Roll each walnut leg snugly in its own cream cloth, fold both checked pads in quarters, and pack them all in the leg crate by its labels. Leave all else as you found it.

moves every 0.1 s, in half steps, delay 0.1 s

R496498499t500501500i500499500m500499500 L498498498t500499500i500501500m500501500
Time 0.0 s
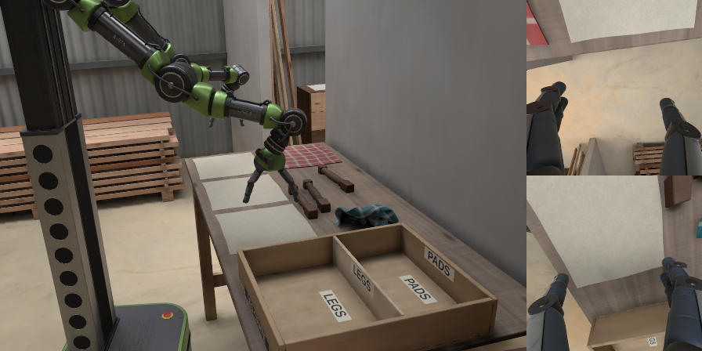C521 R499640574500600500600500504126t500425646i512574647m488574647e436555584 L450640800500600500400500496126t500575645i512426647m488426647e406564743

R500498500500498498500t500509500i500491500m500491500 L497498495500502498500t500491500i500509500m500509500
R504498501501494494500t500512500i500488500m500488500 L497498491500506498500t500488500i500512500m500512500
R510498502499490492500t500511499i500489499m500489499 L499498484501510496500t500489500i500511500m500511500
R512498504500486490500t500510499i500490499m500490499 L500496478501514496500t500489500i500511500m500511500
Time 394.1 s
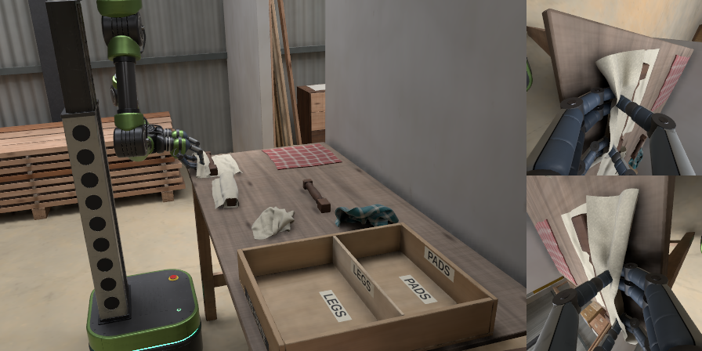C521 R426664726565573522427568491000t500491643i512503644m488503645e385610630 L420664752568572507570432523000t500509643i512496645m488497645e329604813

R503482499t500503499 L502484501
R504482501501500498500m500496498 L504482501501498498500t500497499
R504482501 L504482501
R506484500501500498500 L506482502
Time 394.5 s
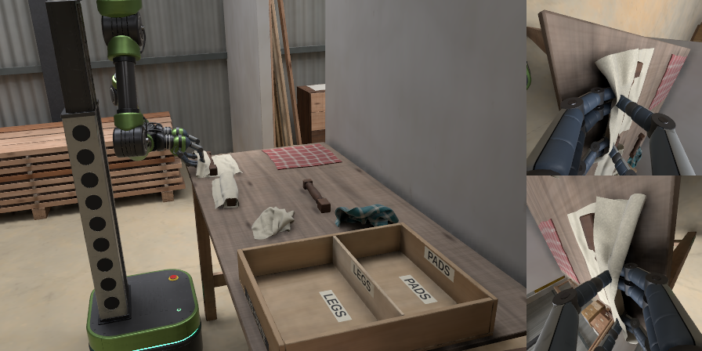C521 R426661726565572523428569491000t500491643i512503645m488503645e385609629 L420661753569572508569431523000t500509643i512496645m488497645e328603814

R508484501i500499500 L509484504
R510484502m500496499 L512486503i500502499
R512486503 L512486503
R512488503i500498499 L512488503
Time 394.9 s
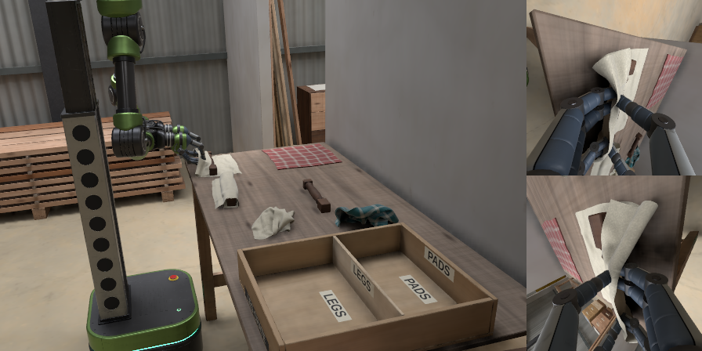C521 R428659726566572523428569491000t500491643i512504645m488503646e384609629 L422659753569572508569431523000t500509643i512496645m488497645e327603813

R514492502 L512490503
R513494501 L512494503
R508496501t500503499 L510496502
hold
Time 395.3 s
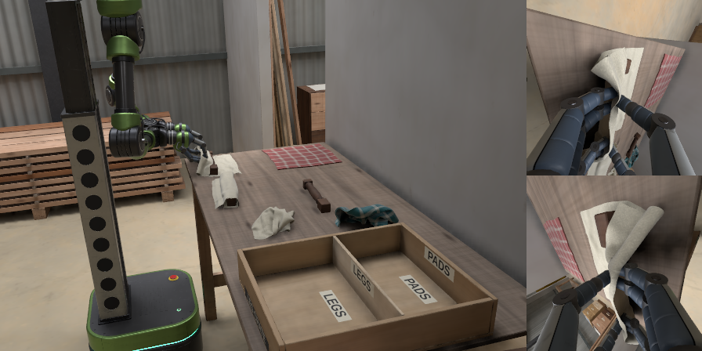C521 R430657727566572523428569491000t500491643i512504645m488503646e382609628 L424657754569572508569431523000t500509643i512496645m488497645e324603811

R502498501
Rm500495498
hold
hold
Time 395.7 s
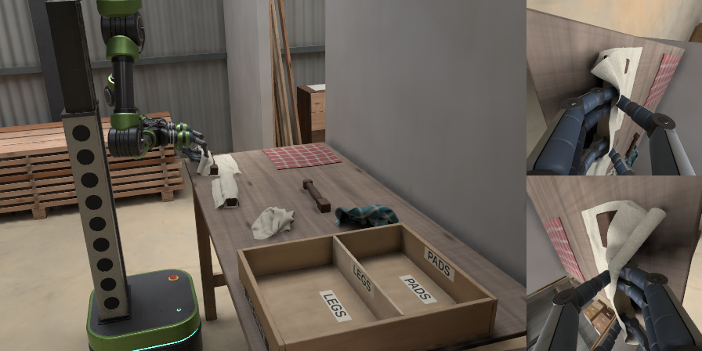C521 R431657727566572523428569491000t500491644i512504645m488503646e382609629 L424657754569572508569431523000t500509643i512496645m488497645e324604810

R500498500499500502500 L500500500499500502500
R504498500498500506500 L504500501498502506500
R508500501498500510500 L506500502498502510500
R510500502497500514500 L509500504497502514500
R512500503497498518500 L512500503497502518500
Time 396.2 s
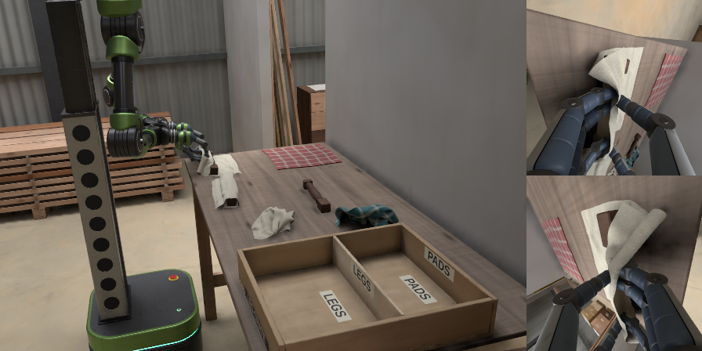C521 R431657727564573522426567490000t500490644i512504645m488503646e381609629 L425657754567574507571433523000t500509643i512496645m488497645e322603809

R514500502496498522500 L514500503496502522500
R514500502496498522500 L516500504496502522500
R514500502496498522500 L516500504495502524500
R514500503495498524500 L514500503495502524500
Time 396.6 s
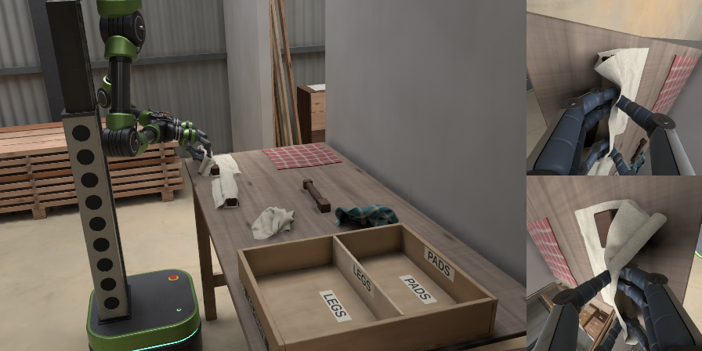C521 R433657727555581521419558488000t500490644i512503645m488503646e376609629 L427658755558581505578442524000t500509643i512496645m488497645e318604803

R514500503495496524500 L514498503493502523500
R514500503495496524500 L514498503494502521500
R514500503496496522500 L513500505494502521500
R514500503496498522500 L514500503496504522500
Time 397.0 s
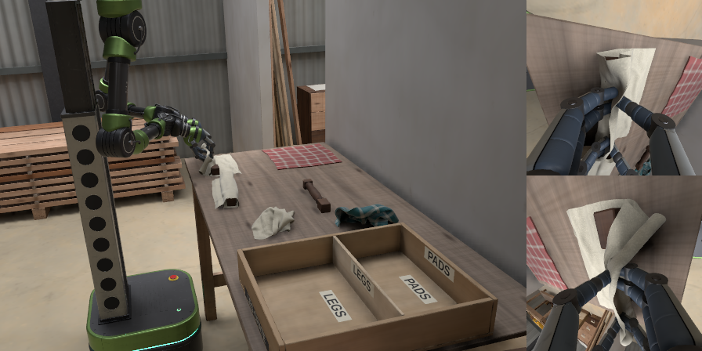C521 R436658728543588519412546485000t500490644i512503645m488503646e372610632 L429658755547588501585454525000t500509643i512496645m488497645e316606796

R514500503496498522500 L514500503496504522500
R512500503496498522500 L512500503496502522500
R512500503496498520500 L512500503496502520500
R508500501496498516500 L508500501496502516500
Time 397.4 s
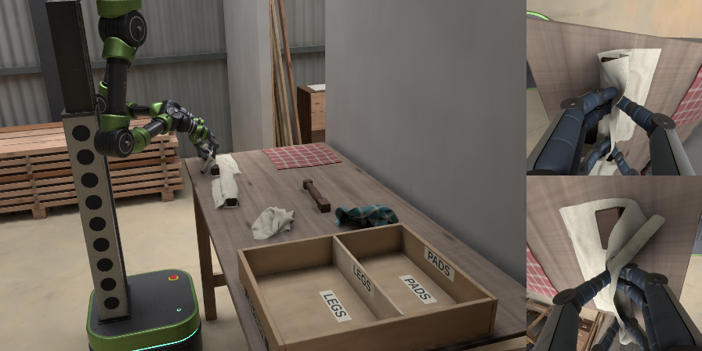C521 R438658729531594517407534483000t500490644i512503645m488503646e369612637 L431658756535594498591466524000t500509643i512496645m488497645e317608789

R506500502498498510500 L506500502497502512500
R502500501
L500498500
L500498500
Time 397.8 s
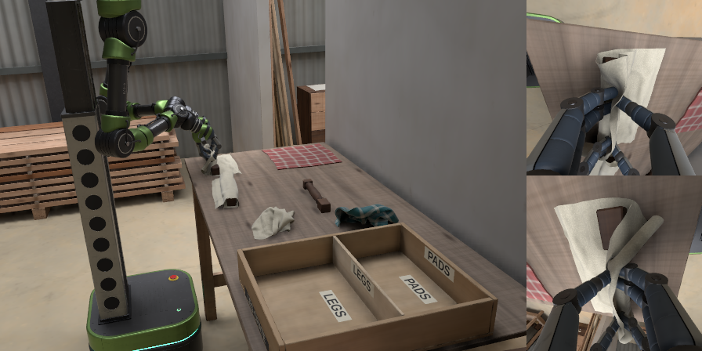C521 R439658729524596516405527481000t500490644i512503645m488503646e368612641 L432658756528596496593474524000t500509643i512496645m488497645e320610785

hold
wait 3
Rt500502500i500499500m500498499
Rt500496501i500507501m500506500
Rt500490502i500515502m500515501
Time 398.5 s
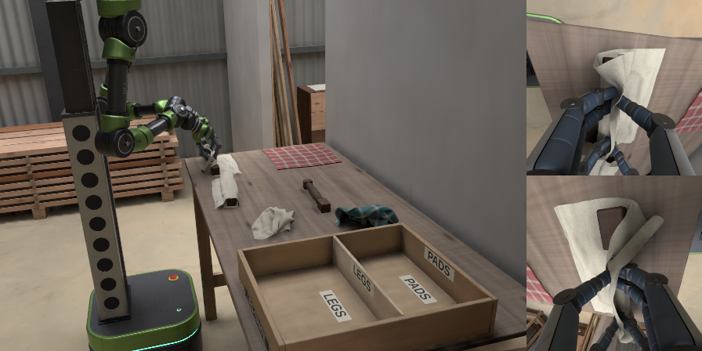C521 R439658729524596516405526481000t500490644i512504645m488503646e368613641 L432658756528596496594474524000t500509643i512496645m488497645e320610785

Rt500488502i500516502m500517501 Lm500503499
Rt500491501i500512501
hold
hold
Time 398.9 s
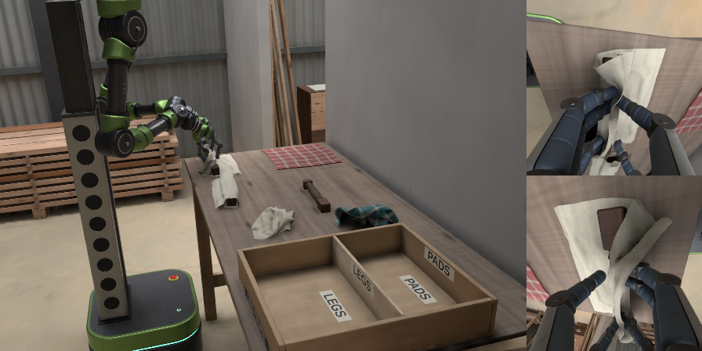C521 R439658729524596516405527481023t500479646i512519647m488519647e368613641 L432658756528596496594474524000t500509643i512496645m488497645e320610785

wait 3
R500498500499500502500
hold
hold
R498500499
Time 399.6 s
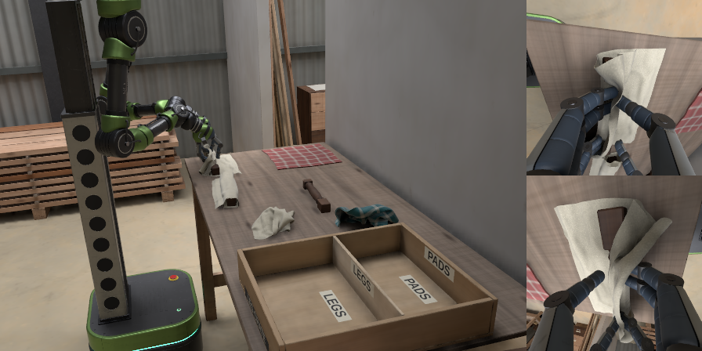C521 R439658729523596516405526481026t500478646i512521647m488521647e368613641 L432658756528596496594474524000t500509643i512496645m488497646e320610785

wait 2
R500498500
hold
R501494498
R501490496
R501486492
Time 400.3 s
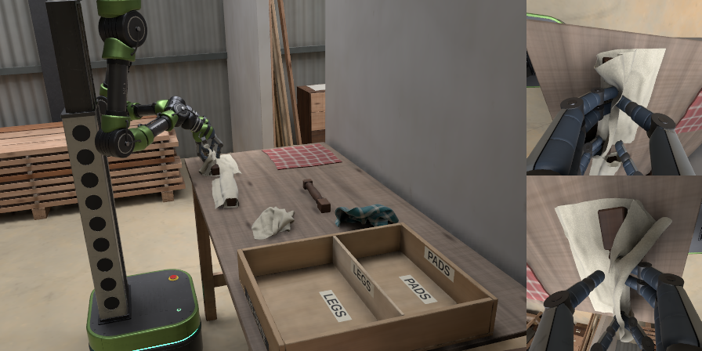C521 R439658729523596516405526481026t500478646i512521647m488521647e368613641 L432658756528596496594474524000t500509643i512496645m488497646e320610785

R502484490
R502480484
R502478479
R500480472
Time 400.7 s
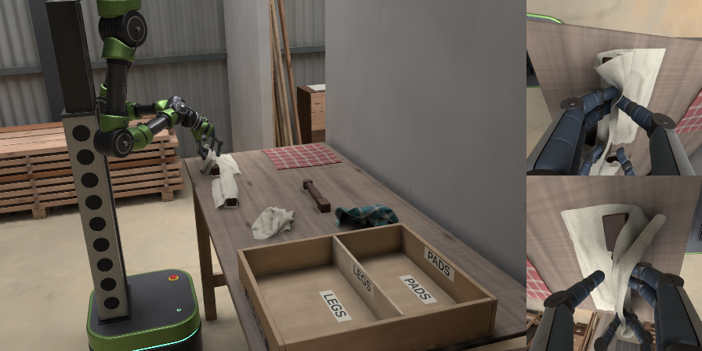C521 R439655727523596516405526481026t500478646i512521647m488521647e367612641 L432658756528596496594474524000t500509643i512496645m488497646e320610785

R499482471497500501500
R497486469495500502500
R496488466492500503500
R496492468492500503500
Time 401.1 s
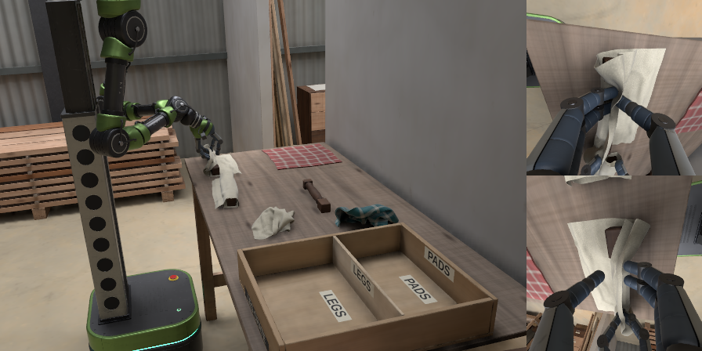C521 R439652722522597514405525481026t500478646i512521647m488521647e365611639 L432658756528596496594474524000t500509643i512496645m488497646e320610785

R495494470494500504500
R495496474494500504500
R496498479
R495498485
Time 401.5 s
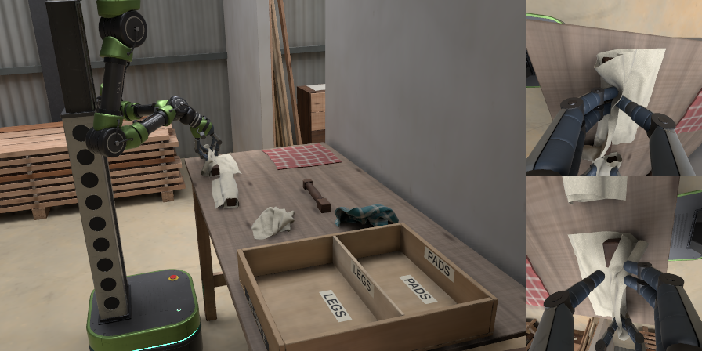C521 R439651717520597511404522480026t500478646i512521647m488521647e362610637 L432658756528596496594474524000t500509643i512496645m488497646e320610785

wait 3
R500500500
hold
hold
R504500500
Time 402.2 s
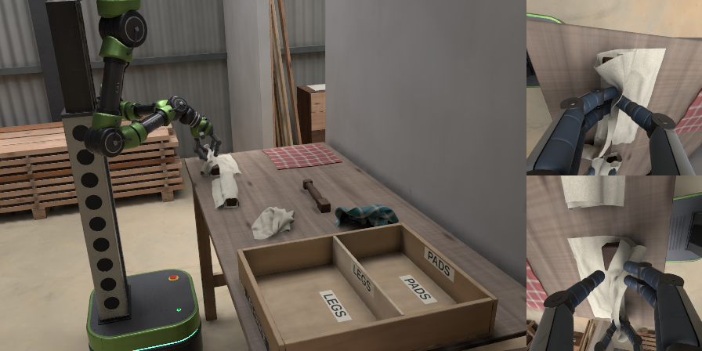C521 R438651716519598510404521480026t500478646i512521647m488521647e361610637 L432658756528596496594474524000t500509643i512496645m488497646e320610785

R508502501
R516506502
R520508504
R520512504
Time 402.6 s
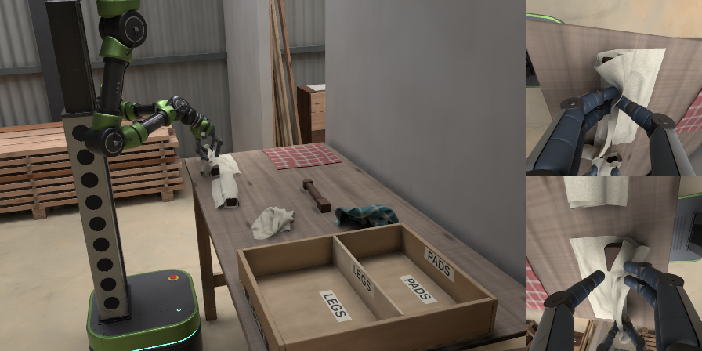C521 R440652716519598510404521480026t500478646i512521647m488521647e361610638 L432658756528596496594474524000t500509643i512496645m488497646e320610785

R518514503
R514516502
R512516503
R508520501
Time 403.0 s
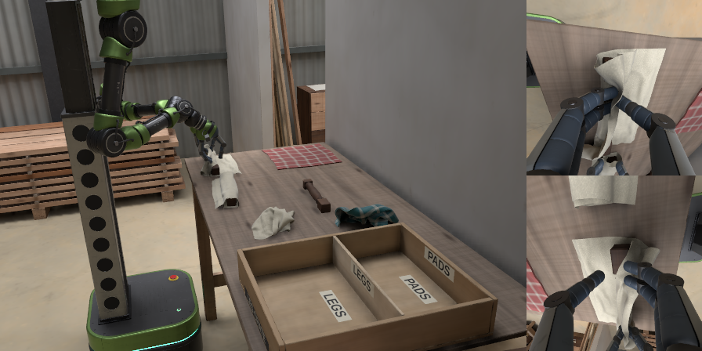C521 R443654716519598510404521480026t500478646i512521647m488521647e361611640 L432658756528596496594474524000t500509643i512496645m488497646e320610785

R504522500
R503520499
R500516500
R500510500
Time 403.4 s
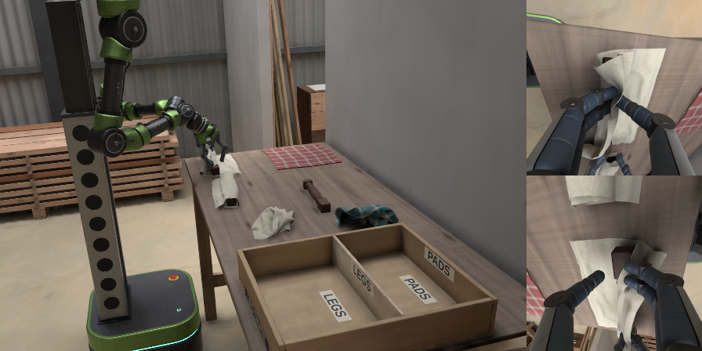C521 R444658717519598510404521480026t500478646i512521647m488521647e361611641 L432658756528596496594474524000t500509643i512496645m488497646e320610785

hold
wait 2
R502502501
R504502500
R508502501i500502501
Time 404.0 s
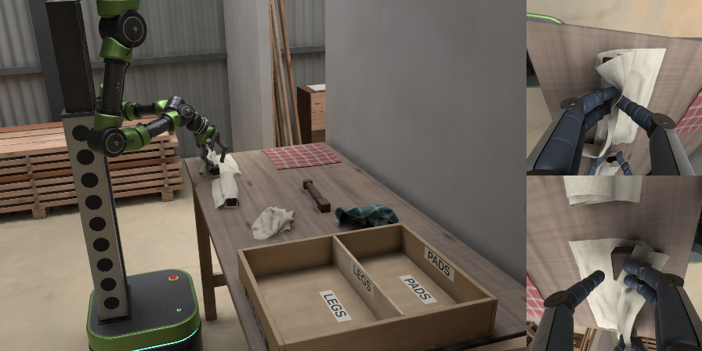C521 R444658717519598510404521480025t500478646i512520646m488521647e361611641 L432658756528596496594474524000t500509643i512496645m488497646e320610785

R510502502
R512502503
R512502503
R514502503i500503501
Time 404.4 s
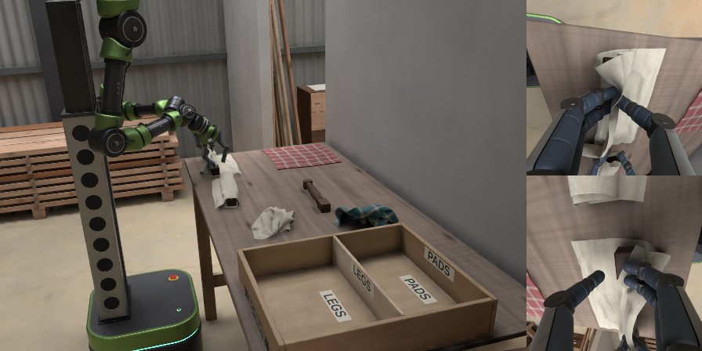C521 R446658717519598510404521480025t500478646i512520646m488521647e362612643 L432658756528596496594474524000t500509643i512496645m488497646e320610785

R514502502
R514502502
R513502501
R510502502i500502502
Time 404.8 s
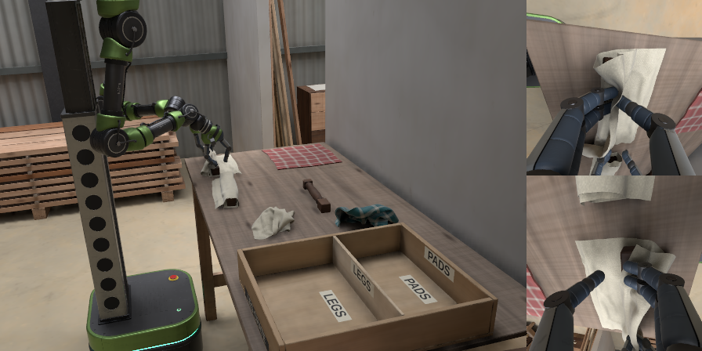C521 R448658717519598510404521480026t500478646i512521646m488521647e363613645 L432658756528596496594474524000t500509643i512496645m488497646e320610785

R508502501
hold
hold
Ri500503501
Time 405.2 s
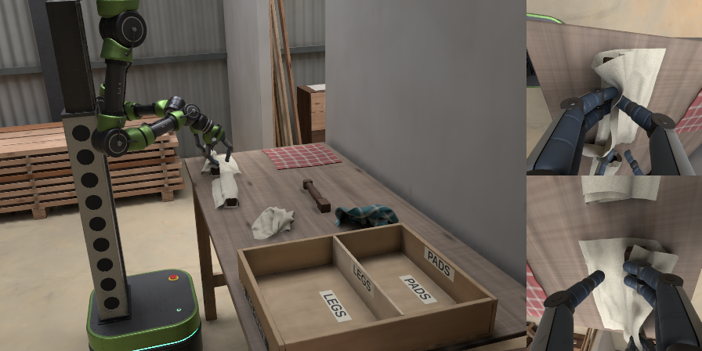C521 R449658718519598510404521480026t500478646i512520647m488521647e363613646 L432658756528596496594474524000t500509643i512496645m488497646e320610785

hold
hold
R500500500
R500496500i500504501
R500492500
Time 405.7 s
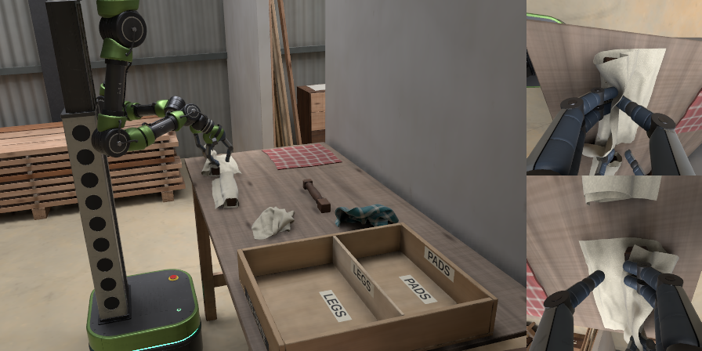C521 R450658718519598510404521480026t500478646i512521647m488521647e363613646 L432658756528596496594474524000t500509643i512496645m488497646e320610785

R498488499
R494486498i500501500
R491488496i500498499
R484492496i500497499
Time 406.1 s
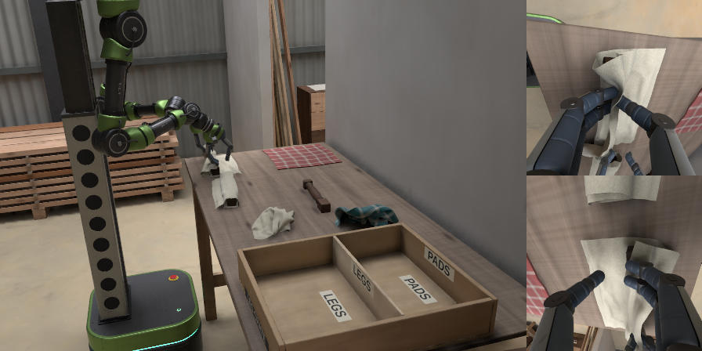C521 R449657718519598510404521480027t500478646i512524648m488521647e363613646 L432658756528596496594474524000t500509643i512496645m488497646e320610785

R483494495
R479496494
R479498494
R479504494
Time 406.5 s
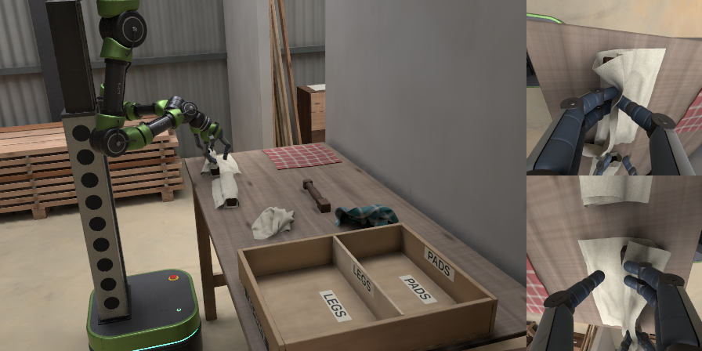C521 R447656717520598510404521480026t500478646i512521647m488521647e362612644 L432658756528596496594474524000t500509643i512496645m488497646e320610785

R483506495
R488510497
R494512500
R498512499
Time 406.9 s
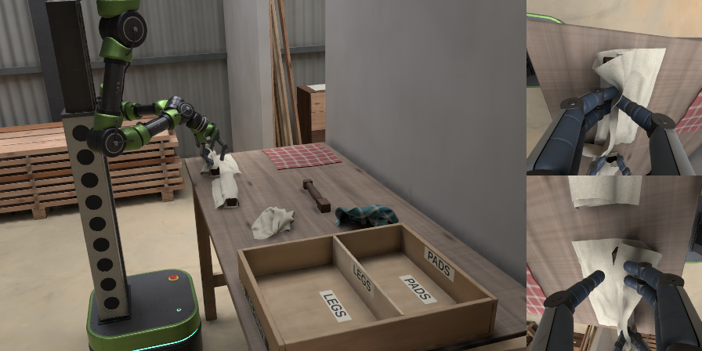C521 R444656716520598510404521480026t500478646i512521647m488521647e361611641 L432658756528596496594474524000t500509643i512496645m488497646e320610785

R500510500
R502506501
R504504501
R506502500
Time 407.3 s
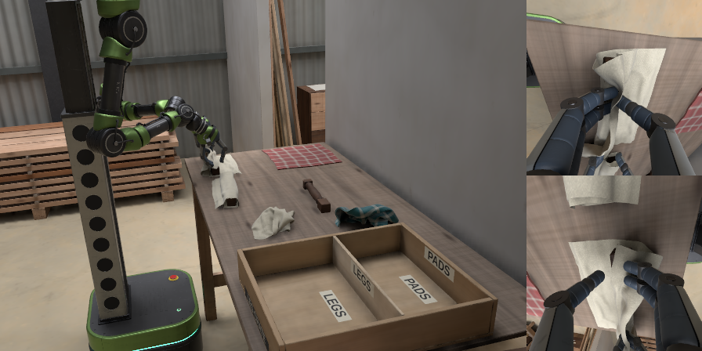C521 R444658716519598510404521480026t500478646i512521647m488521647e361611641 L432658756528596496594474524000t500509643i512496645m488497646e320610785

R510500502
R512500503
R514500503
R514500503
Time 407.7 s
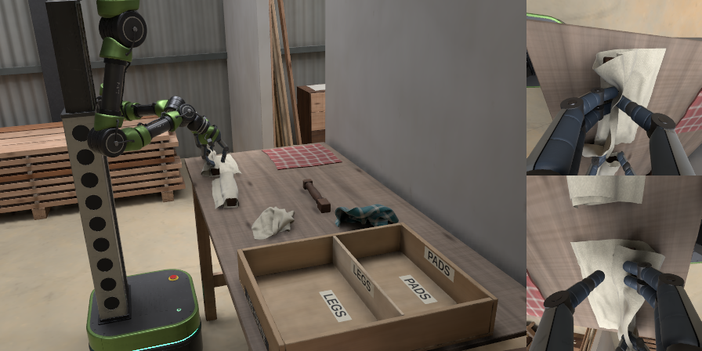C521 R445658716519598510404521480026t500478646i512520646m488521647e361612642 L432658756528596496594474524000t500509643i512496645m488497646e320610785

R514500503i500501501
R514500503
R514500502
R514502502
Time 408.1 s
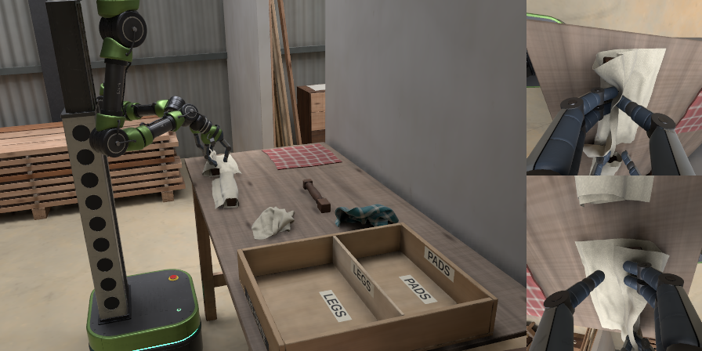C521 R448658717519598510404521480026t500478646i512521647m488521647e362612644 L432658756528596496594474524000t500509643i512496645m488497646e320610785

R514502503
R514502503
R514502503i500502500
R512502503
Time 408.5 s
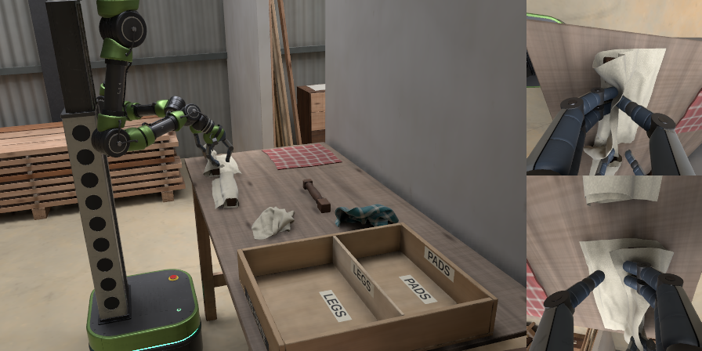C521 R450658718519598510404521480026t500478646i512520647m488521647e363613646 L432658756528596496594474524000t500509643i512496645m488497646e320610785

hold
R504502501
hold
hold
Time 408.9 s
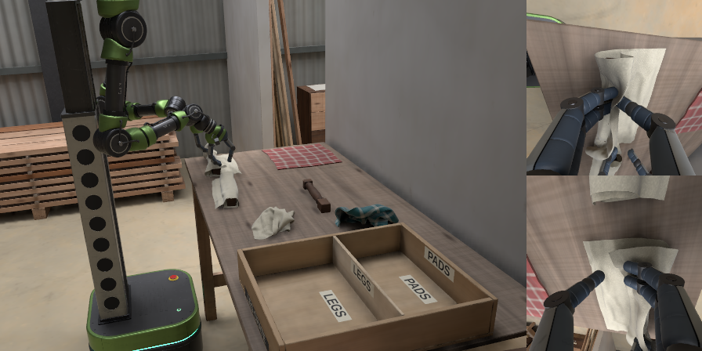C521 R452659718519598510404521480026t500478646i512521646m488521647e364613647 L432658756528596496594474524000t500509643i512496645m488497646e320610785

Ri500499500
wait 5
Rt500502500i500499500m500498500 Lt500499500i500501500m500502499
Rt500505498i500497499m500496498 Lt500503501i500495501m500495500
Rt500502500i500499500m500498500 Lt500508502i500488501m500488501
Rt500504499i500497499m500497499 Lt500510502i500486501m500486501
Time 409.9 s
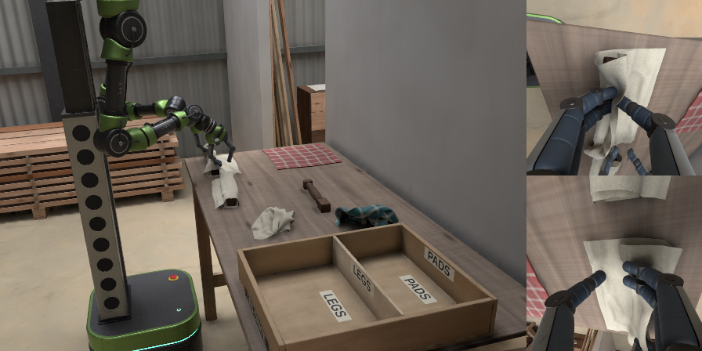C521 R452659718519598510404521480021t500481645i512519646m488518646e364613648 L432658756528596496594474524000t500510644i512494646m488495645e320610785

Rt500500501i500500501m500501500 Li500490501
Rt500504499i500497499m500497499
Rt500499501i500500501m500501501
hold
